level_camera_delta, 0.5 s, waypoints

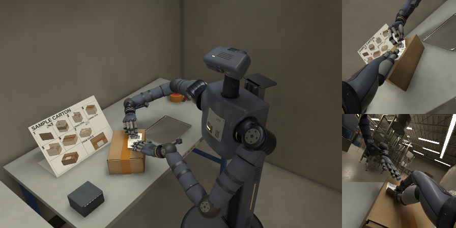R -220 956 1291, 17 76 -62, 3 -63 -77, 0, tips 15 37 124, 21 47 124, 4 51 125, -13 47 122, -27 49 109. L -139 1000 1142, -25 94 23, 69 34 -64, 29, tips 55 -104 74, 26 -143 97, 4 -153 102, -17 -145 97, -40 -123 85. Base. Camera 1088, -1 54 84, 100 2 0

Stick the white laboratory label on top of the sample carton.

R500506501500500500500t501514496i499495498m500498499r501498499l500500500 L495506511500500501499t500500500i500501500m500501501r499500501 B500500500
